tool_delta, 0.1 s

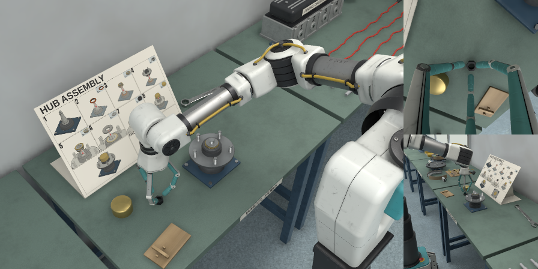R -128 1010 735, 0 100 0, 74 0 -67, 28, tips 0 -23 198, 17 10 197, -17 10 197. Base. Camera 1043, 0 72 70, 100 0 0

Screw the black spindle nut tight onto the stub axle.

R501500518500500500512t500497501i506503502m494504502 B500500500
